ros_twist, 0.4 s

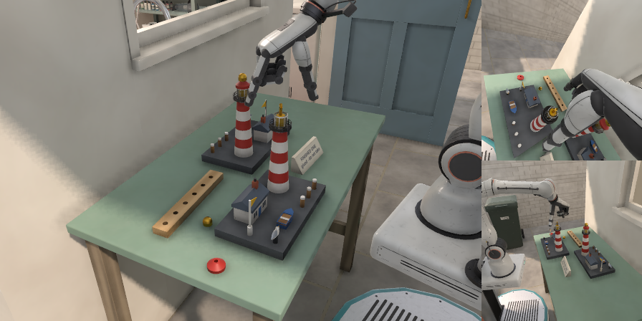R 468 176 291, -7 6 -100, 61 79 1, 99, tips 21 -16 175, 21 148 176, 9 61 105, -14 57 94, -30 55 85. Base. Camera -68 939 666, 57 -64 -51, -76 -65 -2

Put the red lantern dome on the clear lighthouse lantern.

twist: {linear: {x: 0.133, y: 0.041, z: -0.001}, angular: {x: 0.01, y: 0.00, z: 0.06}}
gripper: {position: 0.075}
thumb: {thumb_x: 0.001, thumb_y: 0.037, thumb_z: 0.003}
index: {index_x: 0.000, index_y: -0.054, index_z: 0.005}
middle: {middle_x: 0.000, middle_y: 0.000, middle_z: 0.000}
ring: {ring_x: 0.000, ring_y: 0.000, ring_z: 0.000}
little: {little_x: 0.000, little_y: 0.000, little_z: 0.000}
cmd_vel: {linear: {x: 0.000, y: 0.000}, angular: {z: 0.000}}
